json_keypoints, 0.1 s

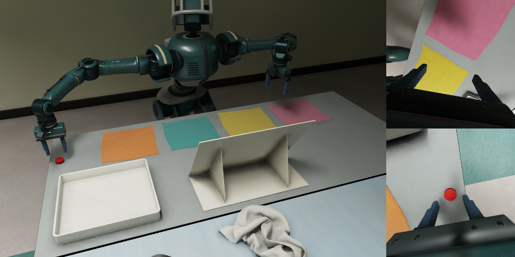R 165 -770 59, 0 0 -100, -24 -97 0, 57. L 399 250 170, -1 0 -100, 100 0 -1, 110. Base. Camera 1371 -813 807, -73 43 -53, 52 85 -2
{"right": {"points": [165.2, -770.0, 178.8, 174.3, -732.9, 58.7, 155.5, -807.6, 58.9]}, "left": {"points": [399.2, 249.6, 289.6, 463.5, 249.7, 169.3, 333.5, 250.4, 170.0]}, "base": [0.0, 0.0, 0.000]}

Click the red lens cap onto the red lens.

{"right": {"points": [165.3, -770.0, 173.8, 174.7, -731.4, 53.7, 155.2, -809.1, 53.9]}, "left": {"points": [399.3, 249.3, 289.6, 463.6, 249.4, 169.3, 333.6, 250.1, 170.0]}, "base": [0.0, 0.1, 0.000]}
